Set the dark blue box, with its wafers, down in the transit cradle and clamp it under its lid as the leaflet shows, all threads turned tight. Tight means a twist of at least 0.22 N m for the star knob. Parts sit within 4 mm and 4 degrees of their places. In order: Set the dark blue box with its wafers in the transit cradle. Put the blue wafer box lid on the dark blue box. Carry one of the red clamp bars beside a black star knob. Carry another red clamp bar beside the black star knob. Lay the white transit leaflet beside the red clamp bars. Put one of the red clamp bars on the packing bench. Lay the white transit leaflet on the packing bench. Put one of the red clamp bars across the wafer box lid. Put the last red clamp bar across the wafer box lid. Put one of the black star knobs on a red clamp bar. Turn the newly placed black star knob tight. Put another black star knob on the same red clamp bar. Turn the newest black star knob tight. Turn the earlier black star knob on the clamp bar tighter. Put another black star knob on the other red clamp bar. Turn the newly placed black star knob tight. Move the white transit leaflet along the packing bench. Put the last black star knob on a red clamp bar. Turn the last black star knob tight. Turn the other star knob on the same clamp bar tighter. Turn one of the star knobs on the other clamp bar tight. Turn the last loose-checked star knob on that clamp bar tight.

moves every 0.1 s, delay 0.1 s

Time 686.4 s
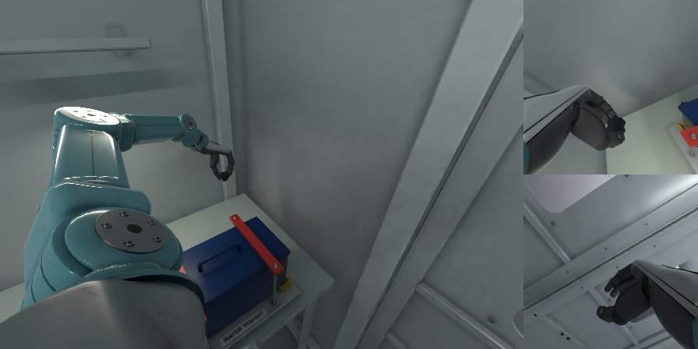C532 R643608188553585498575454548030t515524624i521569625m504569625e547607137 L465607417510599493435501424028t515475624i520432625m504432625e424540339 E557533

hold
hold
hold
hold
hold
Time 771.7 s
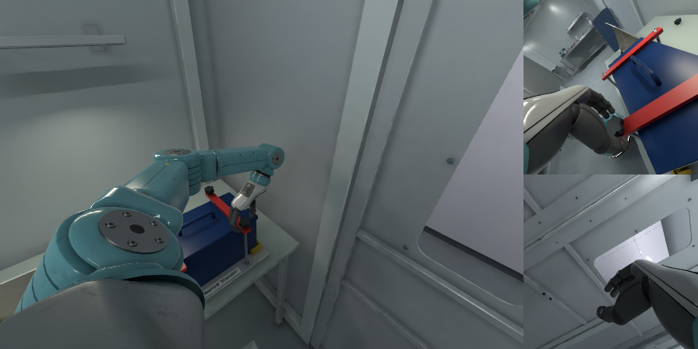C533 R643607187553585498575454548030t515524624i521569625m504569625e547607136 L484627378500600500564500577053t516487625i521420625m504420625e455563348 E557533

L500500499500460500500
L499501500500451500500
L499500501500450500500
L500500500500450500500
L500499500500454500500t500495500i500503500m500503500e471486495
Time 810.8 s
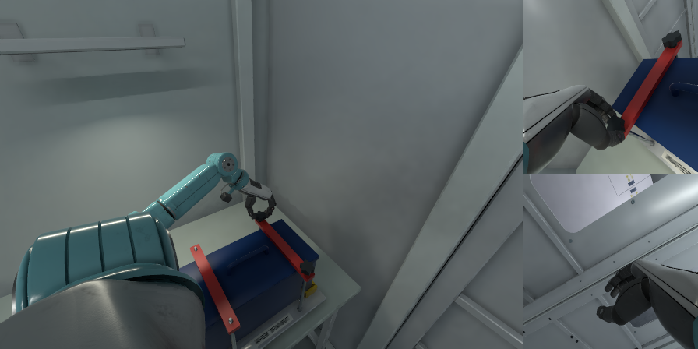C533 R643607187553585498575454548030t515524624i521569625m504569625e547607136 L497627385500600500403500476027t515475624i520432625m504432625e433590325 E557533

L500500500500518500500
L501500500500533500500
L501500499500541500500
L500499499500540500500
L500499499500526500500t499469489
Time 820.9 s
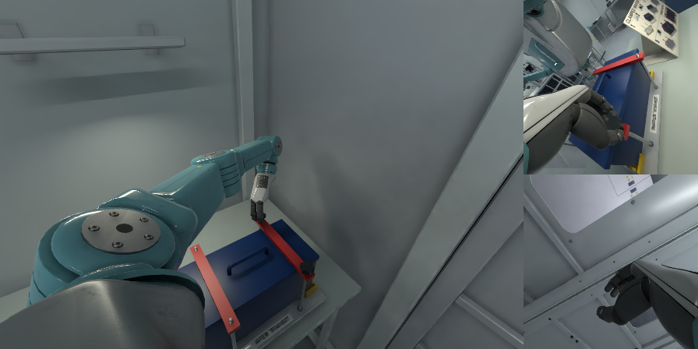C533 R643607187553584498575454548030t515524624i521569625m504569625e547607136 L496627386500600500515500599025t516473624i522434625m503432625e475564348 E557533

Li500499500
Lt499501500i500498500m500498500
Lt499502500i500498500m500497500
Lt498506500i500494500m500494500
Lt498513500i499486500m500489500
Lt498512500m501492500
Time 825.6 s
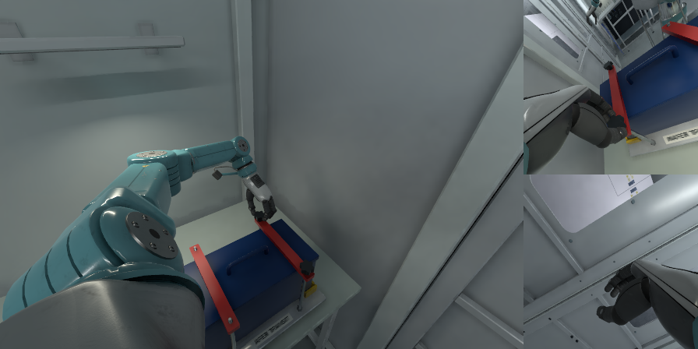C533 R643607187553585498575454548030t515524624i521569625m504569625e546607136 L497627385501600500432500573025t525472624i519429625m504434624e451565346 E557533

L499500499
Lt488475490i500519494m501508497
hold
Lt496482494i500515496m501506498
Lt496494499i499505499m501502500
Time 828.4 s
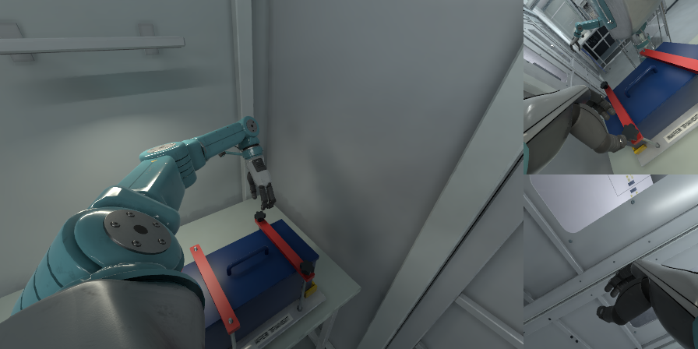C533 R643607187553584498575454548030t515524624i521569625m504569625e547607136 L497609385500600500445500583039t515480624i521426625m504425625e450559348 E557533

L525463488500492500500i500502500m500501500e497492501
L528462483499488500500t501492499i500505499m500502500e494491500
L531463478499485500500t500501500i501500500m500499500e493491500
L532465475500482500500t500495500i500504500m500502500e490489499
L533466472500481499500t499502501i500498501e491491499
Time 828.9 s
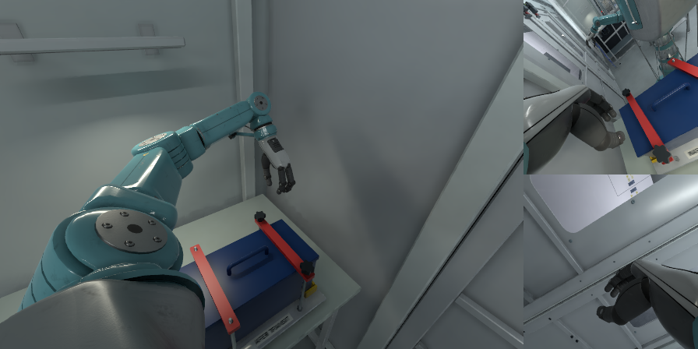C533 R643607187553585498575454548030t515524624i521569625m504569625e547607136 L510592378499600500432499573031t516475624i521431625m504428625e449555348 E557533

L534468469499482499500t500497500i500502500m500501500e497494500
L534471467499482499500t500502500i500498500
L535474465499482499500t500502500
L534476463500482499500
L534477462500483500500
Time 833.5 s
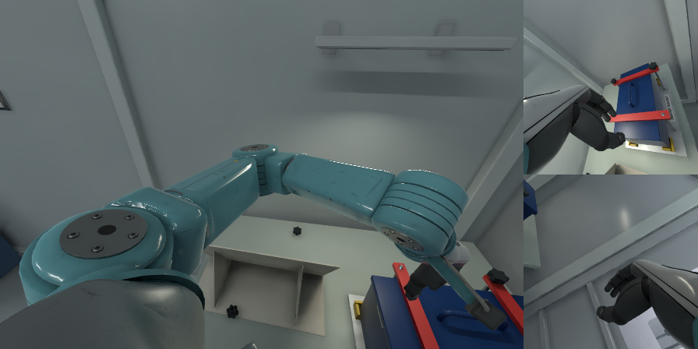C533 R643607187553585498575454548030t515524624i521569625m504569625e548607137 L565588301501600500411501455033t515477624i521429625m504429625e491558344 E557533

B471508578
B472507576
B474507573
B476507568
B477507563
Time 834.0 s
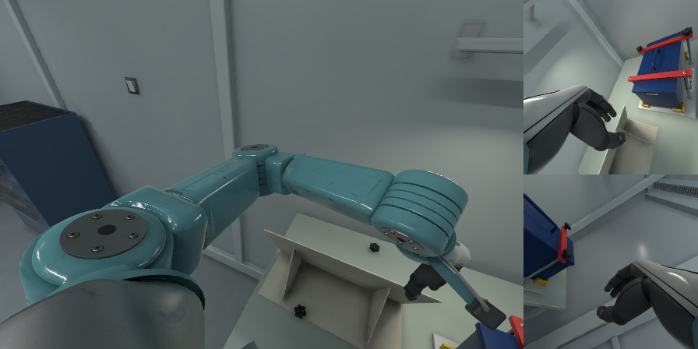C533 R643607187553585498575454548030t515524624i521569625m504569625e548607137 L565588301501600500411501455033t515477624i521429625m504429625e492558344 E557533

B479506558
B481506553
B483505547
B485505540
B488504533
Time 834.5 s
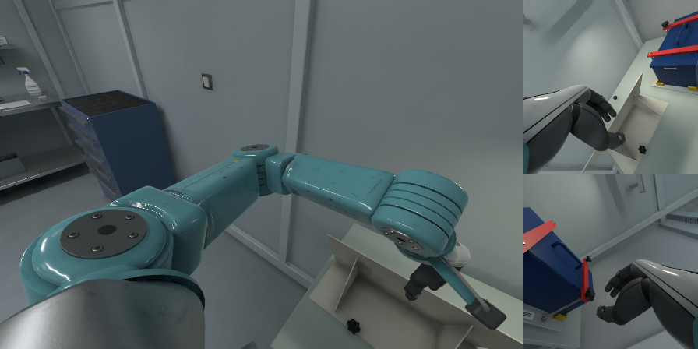C533 R643607187553585498575454548030t515524624i521569625m504569625e547607137 L565588301501600500411501455033t515477624i521429625m504429625e494558344 E557533

B491503526
B494502519
B496501512
hold
hold
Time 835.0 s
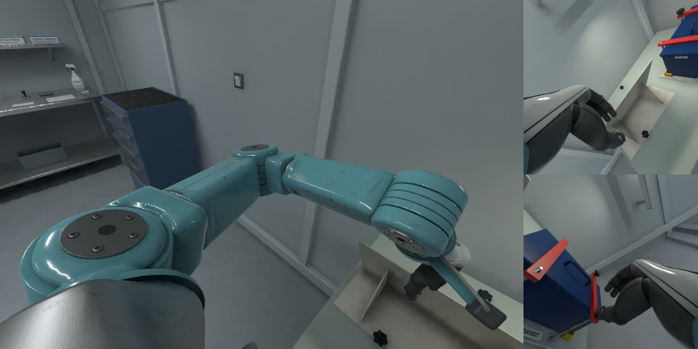C533 R643607187553585498575454548030t515524624i521569625m504569625e547607136 L565588301501600500411501455033t515477624i521429625m504429625e497558344 E557533

hold
hold
hold
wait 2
E498501
E481505
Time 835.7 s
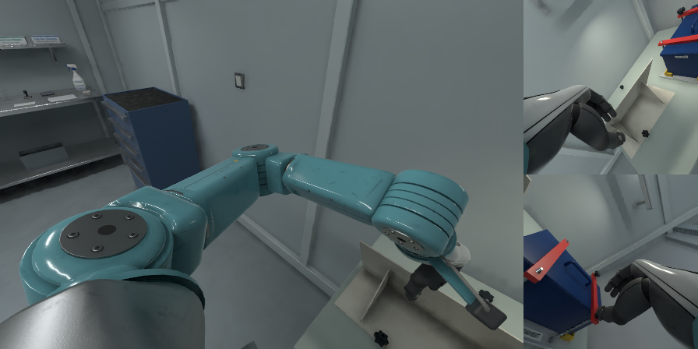C533 R643607187553585498575454548030t515524624i521569625m504569625e547607136 L565588301500600500411501455033t515477624i521429625m504429625e497558344 E557533

E452513
E418523
E388531
E370536
E367537
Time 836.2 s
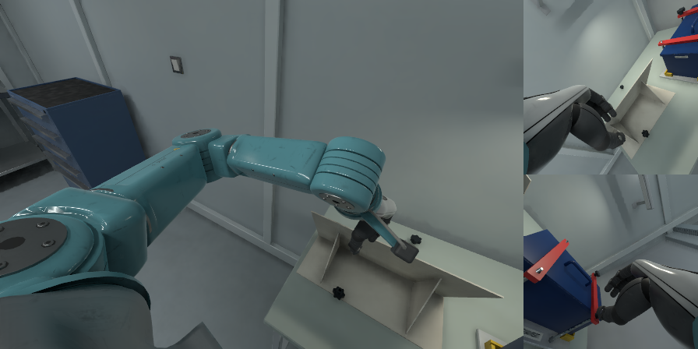C537 R648605231552585514557454568030t515524624i521569625m504569625e571605154 L540586318500600501428501431033t515477624i521429625m504429625e462556339 E540538

E378534
E403527
E438517
hold
hold
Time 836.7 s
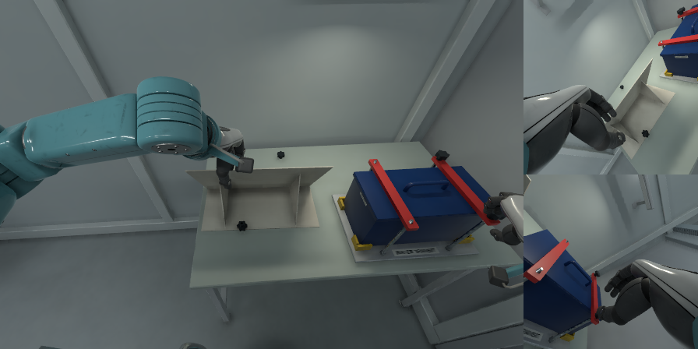C547 R619601316535585541509454588030t515524624i521569625m504569625e599601209 L481582326500600501480501402033t515477624i521429625m504429625e405553299 E505547

hold
hold
hold
hold
L500508500500497500500
L500517501500495500500
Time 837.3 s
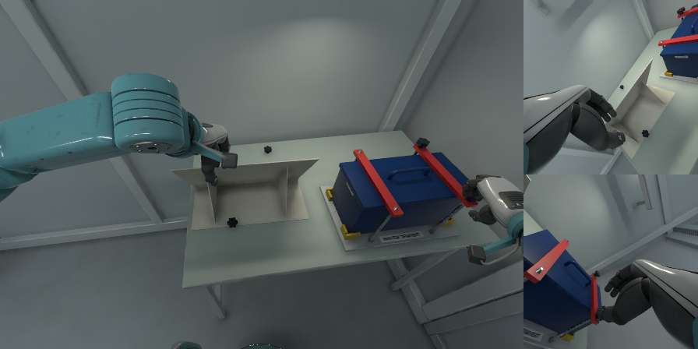C548 R615601321533585542505454589030t515524624i521569625m504569625e600601214 L477582326500600501485501401033t515477624i521429625m504429625e402552295 E503548

L500525501500492500500
L499531501500490500500
L499538501500487500500
L500544502500485500500
L500548503500484500500e511524496
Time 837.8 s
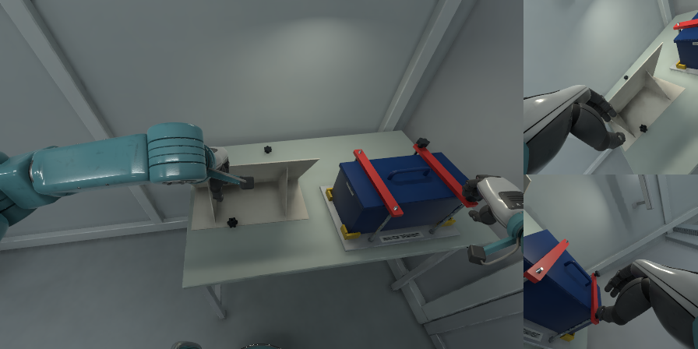C548 R615601321533585542505454589030t515524624i521569625m504569625e600601214 L477601326500600500506500400033t515477624i521429625m504429625e406563294 E503548

L499551505500484500500e512524495
L498551509500487500500e510523494
L498550514500491500500e508521493
L497547520e506516493
L497546523e506513494
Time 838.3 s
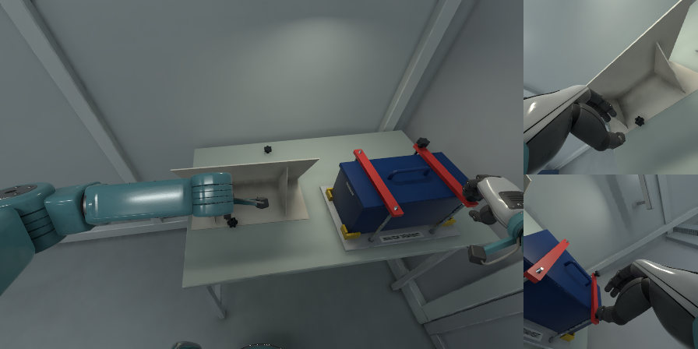C548 R615601321533584542505454589030t515524624i521569625m504569625e600601214 L476627332500600499526500404033t515477624i521429625m504429625e411574291 E503548

L496546525e507512495
L496545526e510512497
L497542524e513512498
L498538521e514511498
L499531518
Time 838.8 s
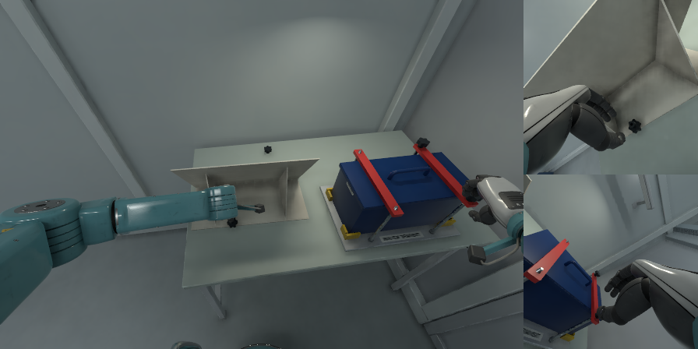C548 R615601321533585542505454589030t515524624i521569625m504569625e600601213 L474648344499600499526499404033t515477624i521429625m504429625e416579289 E503548

L499525515
L499519511
L499514508
L500507505
hold
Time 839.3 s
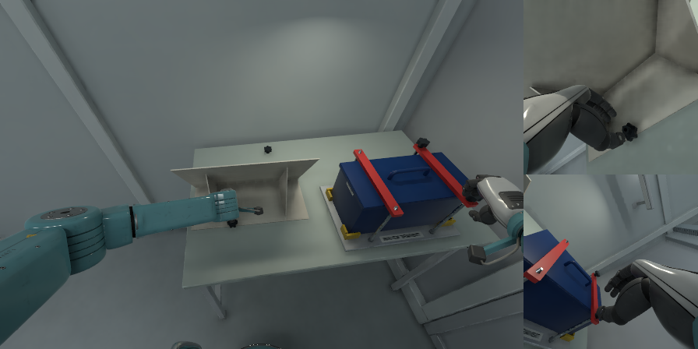C548 R615601321533585542505454589030t515524624i521569625m504569625e600601214 L473659350500600500526500403033t515477624i521429625m504429625e423584289 E503548

hold
hold
L500500500500503500500t500496500i500504500m500504500
L500501500500506500500
L500503500500509500500t500499500i500501500m500499500
L500505500500511500500t500496499i500503499m500501500
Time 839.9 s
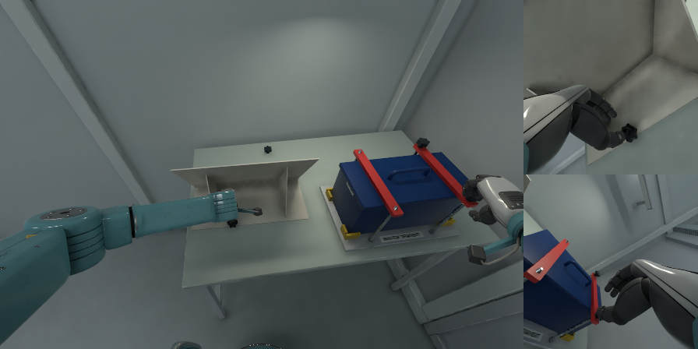C548 R615601321533585542505454589030t515524624i521569625m504569625e600601214 L473660350500600500520500402027t515474624i521433625m504432625e421583289 E503548

L500508501500513500500t500499500i500501500m500502500
L500510502500513499500t500498500i500502500m500501500
L500515502500509499500t500494499i500504499m500502499
L500518501500505500500t500501500i500499500m500501500e506503499
L500516500e508503500
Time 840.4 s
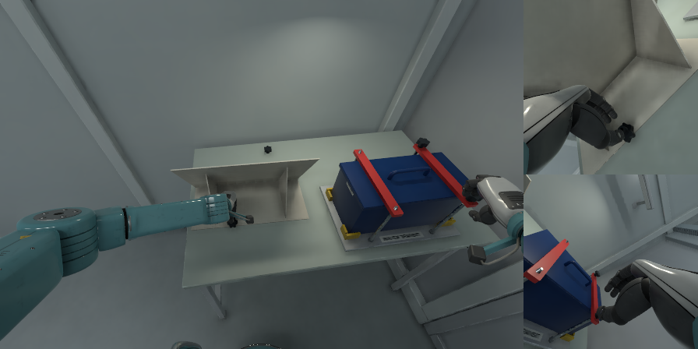C548 R615601321533585542505454589030t515524624i521569625m504569625e600601214 L473664351500600500502500400023t515471624i521435625m504432625e420584288 E503548

L500511500m500500501
L500507499
hold
hold
Lt500498500i500502500m500503500
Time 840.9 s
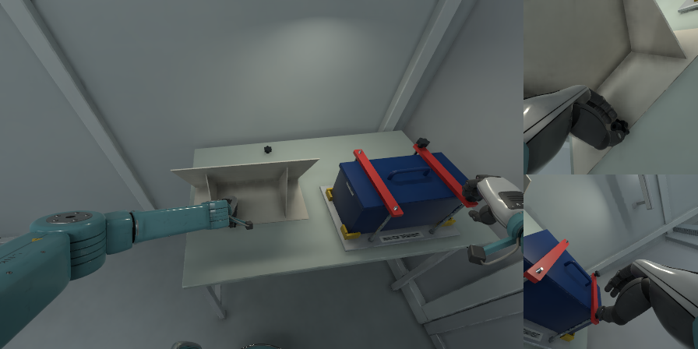C548 R615601321533585542505454589030t515524624i521569625m504569625e600601214 L473670351500600500500500400026t515473624i521433625m504433625e423585288 E503548

Lt500496500i500504500m500505500
Lm500505500
Lt500497500i500504500m500505500
Lt500497500i500504500m500505500
Li500504500m500505500
Lt500497500i500504500m500505500
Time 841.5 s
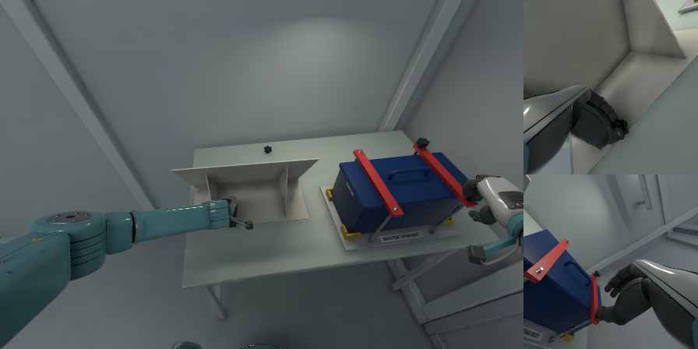C548 R615601321533585542505454589030t515524624i521569625m504569625e600601214 L473670351500600500500500400014t515469624i521439625m504441626e423585288 E503548

Lt500502500i500504500m500500499
Li500504500m500500499
Li500505500
Lt500498500i500501500m500501500
Lt500493499i500502499m500502500
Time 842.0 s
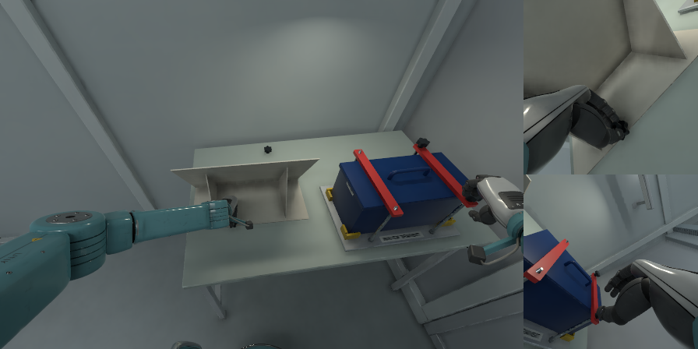C548 R615601321533585542505454589030t515524624i521569625m504569625e600601214 L473670351500600500500500400013t515471624i521444626m504442625e423585288 E503548

hold
Li500503499m500502500
Lt500494499i499504499m500503499
Lt501493498i499505498m500504498
Lt501492498i499505498
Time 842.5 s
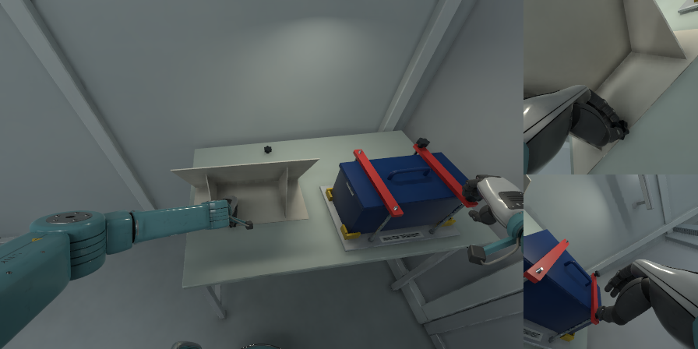C548 R615601321533585542505454589030t515524624i521569625m504569625e600601214 L473670351500600500500500400010t515468624i521444625m504443626e423585288 E503548

L500499500t501491498i500506498
L501496499
L501492498
L500487496
L500485495
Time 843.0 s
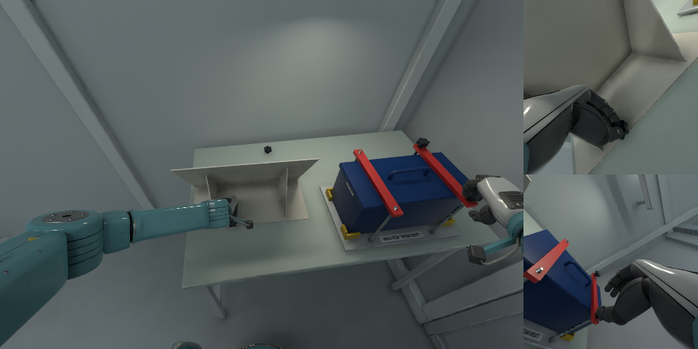C548 R615601321533585542505454589030t515524624i521569625m504569625e600601214 L474667350500600500500500400009t515468624i522444625m504443625e420584288 E503548

L501486496
L500489497
L500493498
hold
hold
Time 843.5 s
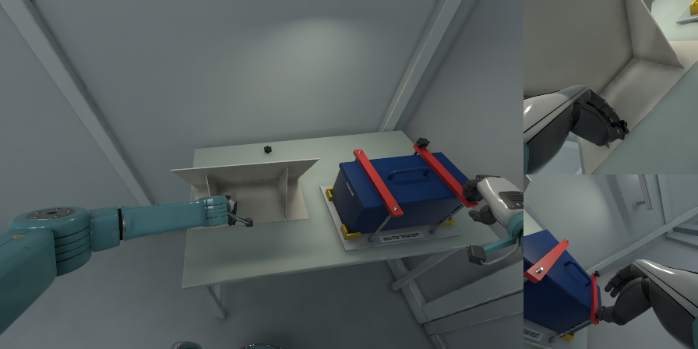C548 R615601321533585542505454589030t515524624i521569625m504569625e600601214 L474662348500600500500500400009t515468624i522444625m504443625e417582288 E503548

hold
hold
hold
L501500501
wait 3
R495500500500498502500t500494500i500506500m500506500 L500499499
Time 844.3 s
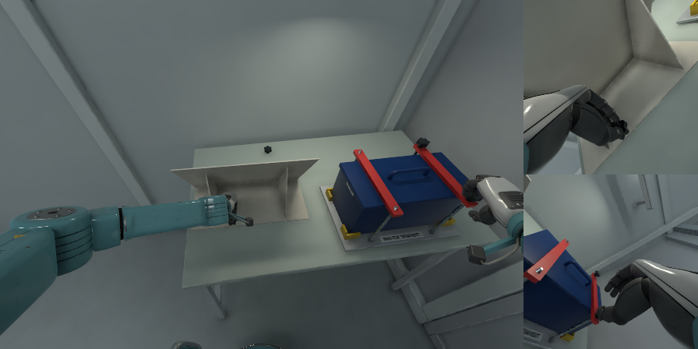C548 R615601321533585542505454589030t515524624i521569625m504569625e600601214 L474662349500600500500500400009t515468624i522444625m504443625e418582288 E503548

R491500501500496504500t500491500i500509500m500509500 L501498498
R488499501500495505500 L501498497
R487499501501494505500 L500498496
R484499501501492507500 L500497496
R480499501501490509500 L501496495
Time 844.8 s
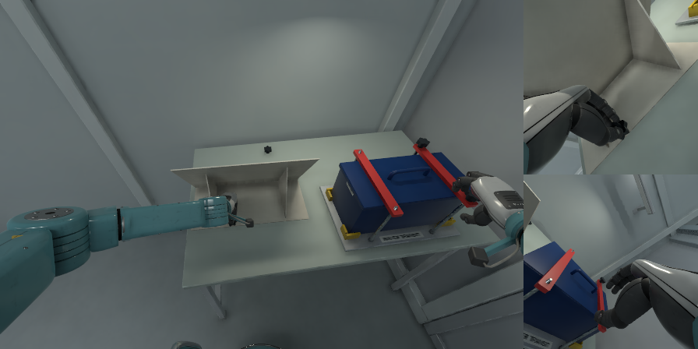C548 R609601322523586545501454589047t515516624i521578625m504578625e602600213 L474661347500600500500500400009t515468624i522444625m504443625e417582288 E503548

R476500502501489510500 L501495494
R473500503501488511500 L501496493
R471499503501487512500 L501495493
R471499503501486512500 L501495493
R471500503501486513500 L501494493t499491497
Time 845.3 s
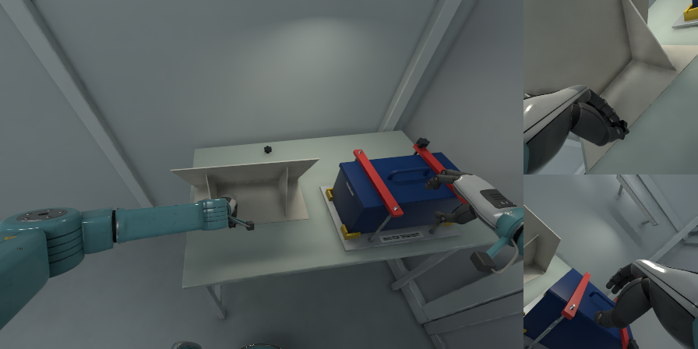C548 R594601323496587548491452587047t515516624i521578625m504578625e606596212 L475658344500600500500500400009t515468624i522444625m504443625e415582287 E503548

R471500503501486513500 L502494493e496496501
R471499503501487513500 L504494493
R471500503501487512500 L504493494499500499500
R474500503501488511500 L505493495496499495500
R477500503501489510500e502500510 L505493497493497490500
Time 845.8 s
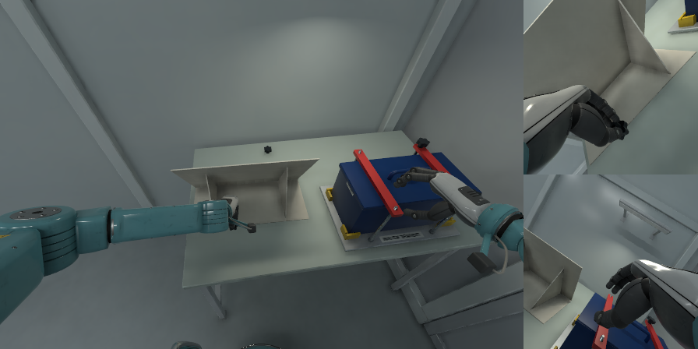C548 R578601324465583545481447583047t515516624i521578625m504578625e611592214 L476655340501600499500499400009t514468624i522444625m504443625e413581287 E503548

R479500503501490509500 L506493497491496486500
R479500503501491508500 L506493498491496485500
R480500503501491508500 L506492498491496485500t501492498m501504499
R480500503500491509500 L508492498490495485500
R479500502500490509500 L508492499490495485500
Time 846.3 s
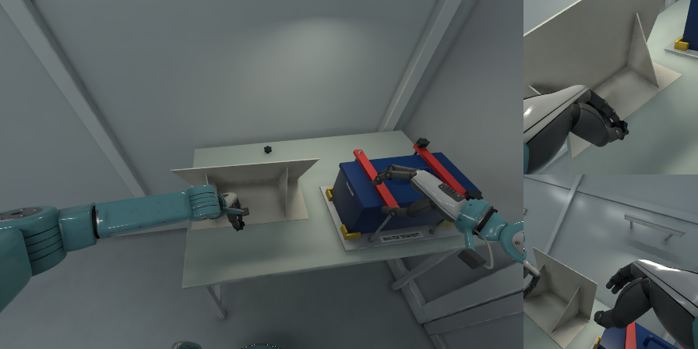C548 R565600325444574537476443578047t515516624i521578625m504578625e611594221 L481651338529594483506481402010t514468624i522444625m504443626e408579286 E503548

R479501503501490509500 L508492499490496485500
R480501503501491508500 L508492498491496485500e494496499
R481501503501492508500 L508493498491496486500
R488500501500495505500 L505495500494497491500
R495500500500498502500
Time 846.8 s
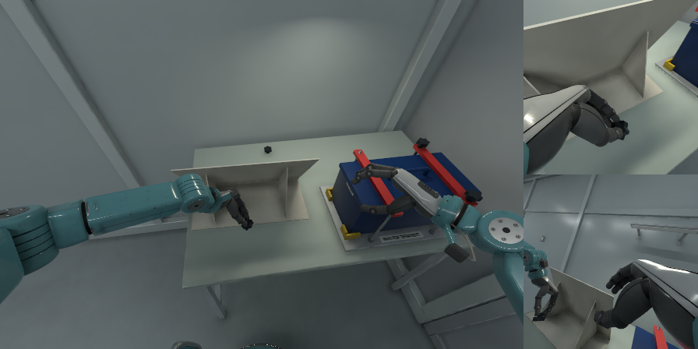C548 R555600326429565528473438574047t515516624i521578625m504578625e606598227 L486647337552581473506465406010t515468624i522444625m504443626e406578285 E503548

hold
hold
R492500502500496503500 L503498499497498494500t502491498i499505498
R484501503500492507500 L507495498493496488500
R480502504501491508500 L508493498490496485500
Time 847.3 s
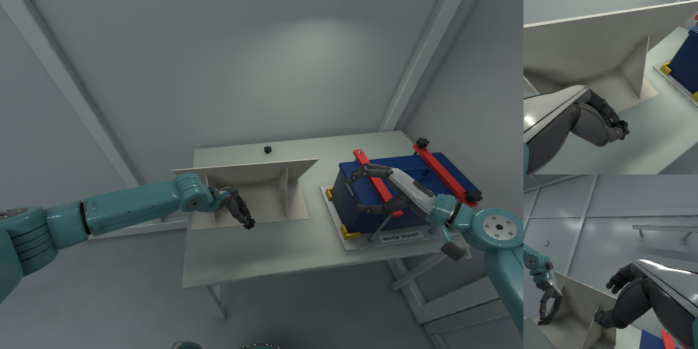C548 R551600327424561523471437572047t515516624i521578625m504578625e603600230 L488645337560574471505460409010t515468624i521444625m504443626e405579284 E503548

R480502503501491508500 L509493498490496485500
R482502503501491508500 L509493498491496485500
R483503503500491508500 L509493497491495485500
R484505502500493506500 L509493497490495485500
R486506502500496504500 L510493497490496485500
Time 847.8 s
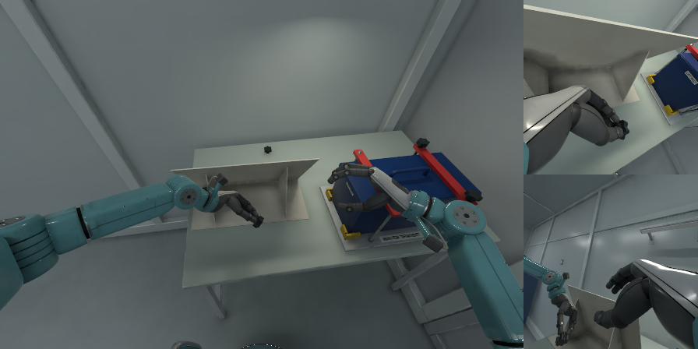C548 R541601327414550512470432567047t515516624i521578625m504578625e596604237 L493641336578552466500445416010t516468624i521444625m504443626e405581283 E503548

R488506501 L510493497491496485500
R489507501 L509493497491495485500
R490509501 L509494497490495485500
R491509501 L510494497490496485500
R492510501 L511494497491496485500
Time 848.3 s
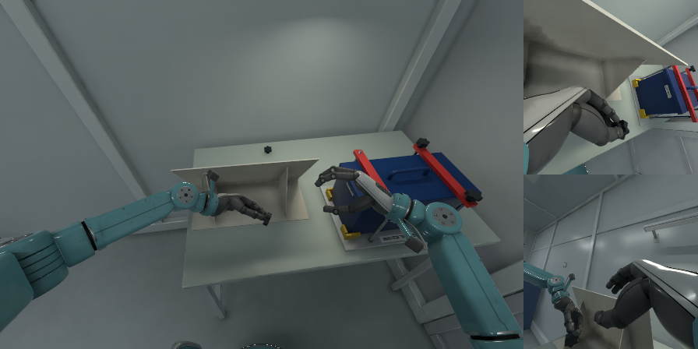C548 R535605328413548510470431566047t515516624i521578625m504578625e591606239 L499636334591522466489433427010t516468624i521444625m504443626e408587278 E503548

R493510501 L510494497491495485500
R492510501 L510494496490495485500
R492510501 L510494496490496485500
R493510501 L510494496491496485500
R493510501 L511493497491495485500e511512491
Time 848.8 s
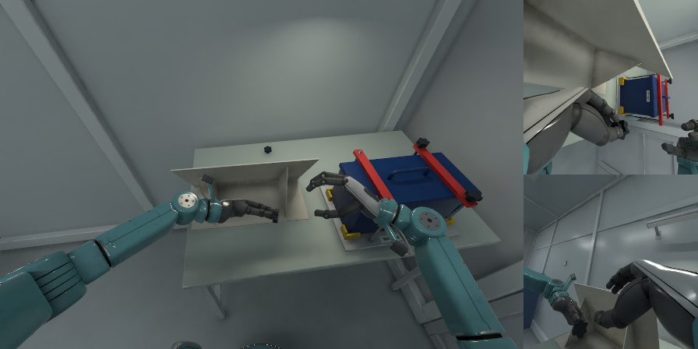C548 R531611328413548510470431566047t515516624i521578625m504578625e587607239 L505631333596488473473426438010t516468624i521444625m504443626e415596272 E503548

R493509501 L511494496491495485500
R493509501 L510494497491496486500
R494508501 L509495497492497488500
R495507500 L508495497493497490500t500491498i500505499m500505498
R496506500 L507496497495497492500
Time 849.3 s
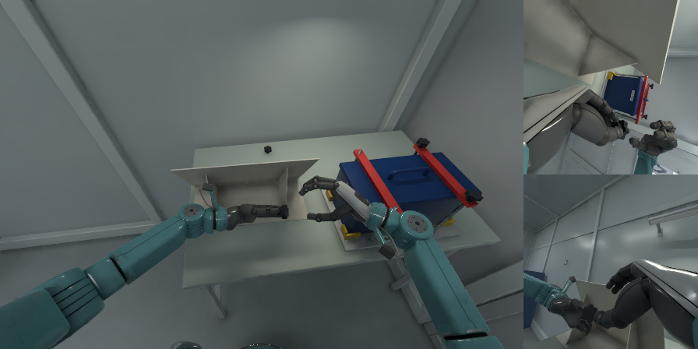C548 R528615329413548510470432566047t515516624i521578625m504578625e584608240 L509627332592464483460426446010t516468624i521444625m504443626e420601268 E503548

R497505500 L506497498496498493500
R497504501 L505498498496498494500
R497504501 L504497499496498494500
L503498499
hold
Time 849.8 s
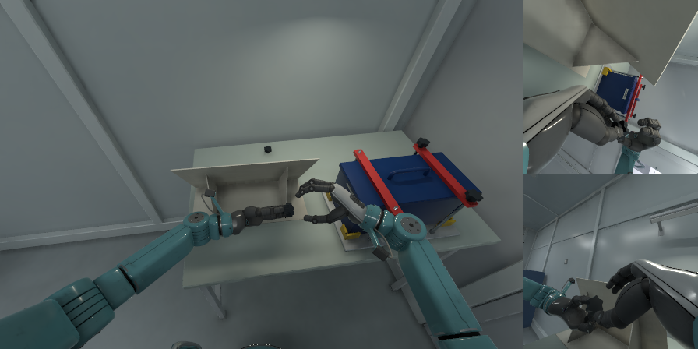C548 R526617329413548510470432566047t515516624i521578625m504578625e583609240 L512625331587452489454427450009t516468625i522444626m504443626e424604265 E503548

hold
hold
R495503500501501500500t500501500i500499500m500499500
R489506499501502501500
R485509499
R485509500
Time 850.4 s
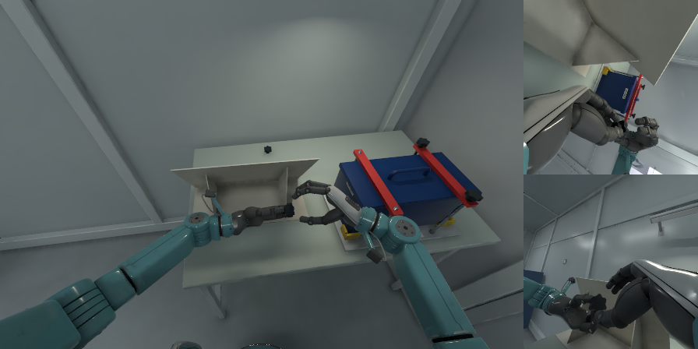C548 R522619329413548512471431566046t515516624i521577625m504577625e579610239 L512625331587452489454427450009t516468625i522444626m504443626e425604265 E503548

R487508501
R490506502
R495503501
hold
hold
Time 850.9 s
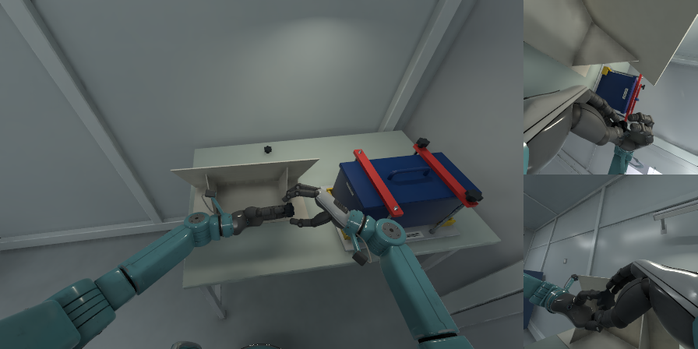C548 R518622329413548512471431566046t515516624i521577625m504577625e576610240 L512625331587452489454427450009t516468625i522444626m504443626e425604265 E503548

Rt500505500i500495500m500495500
hold
Ri500495500m500495500
Rt500503500i500496500m500495500
Rt500503500i500496500m500495500
Rt500503500i500496500m500495500
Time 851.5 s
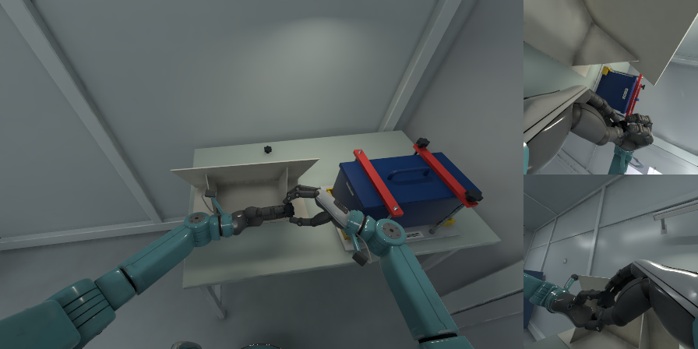C548 R518622329413548512471431566035t515521624i521571625m504571625e576610240 L512625331587452489454427450009t516468625i522444626m504443626e425604265 E503548

Rt500504500i500495500m500497500
Rt500502500i500498500
Rt501510498i499494498m500496498
Rt501517496i499490497m500494497
Rt502519495i499489497m500493497
Rt502520495i500488497m500492498
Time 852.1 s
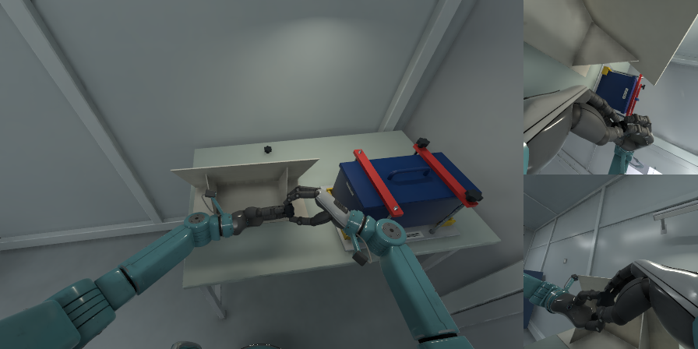C548 R518622329413548512471431566029t515524624i521568625m504568625e576610240 L512625331587452489454427450009t516468625i522444626m504443626e425604265 E503548

hold
Rt501519495
hold
Lt499496499i499502499m500502499
Lt501500500i500499500m500501500
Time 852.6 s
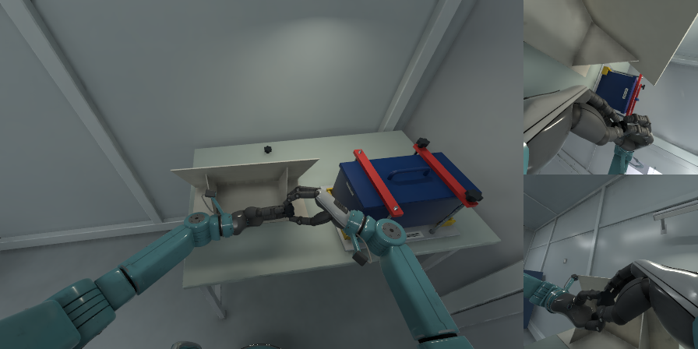C548 R518622329413548512471431566028t515525624i522568625m504567626e576610240 L512625331587452489454427450009t516468625i522444626m504443626e425604265 E503548

Lt500501500m500499500
Lt500501500i500498500m500498500
Lt500502500i500498500m500497500
Lt500503500i500497500m500497500
Lt500507500i500490500m500490500
Lt500505500
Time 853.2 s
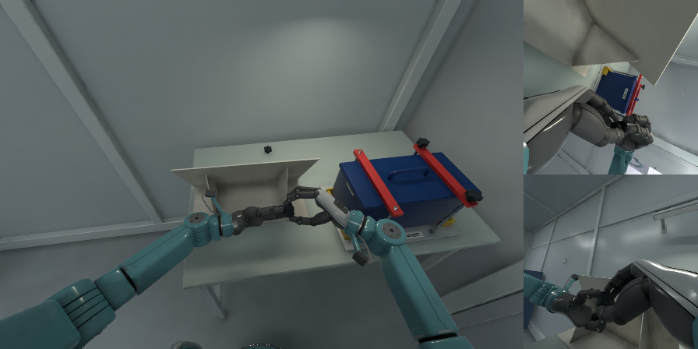C548 R518622329413548512471431566028t515525624i522568625m504567626e576610240 L512625331587452489454427450019t515473625i522439626m504438626e425604265 E503548

Lt500502500
hold
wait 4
L498501500
L495503501
L491505502t500503500i500497500m500497500
